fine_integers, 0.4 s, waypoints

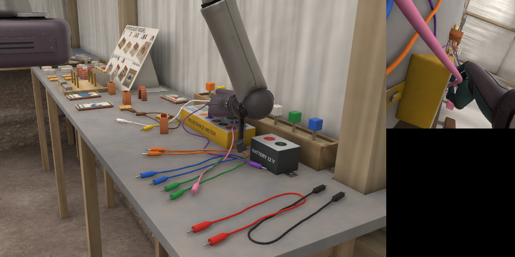R 587 48 63, 69 62 -37, -66 75 4, 0, tips 15 37 106, 19 57 108, 6 46 62, -11 43 56, -22 42 51. Base. Camera 28 -824 352, 43 85 -31, 89 -45 1
58666,4840,6350,-6760,18636,5074,0,1524,3679,10556,1867,5657,10823,644,4564,6245,-1058,4326,5569,-2181,4215,5092,0,0,0

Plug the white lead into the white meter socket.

57067,3539,7834,-6958,19020,4883,287,1749,3048,10695,1778,6331,10745,646,4479,7116,-1054,4097,6214,-2069,3889,5728,-16,12,4
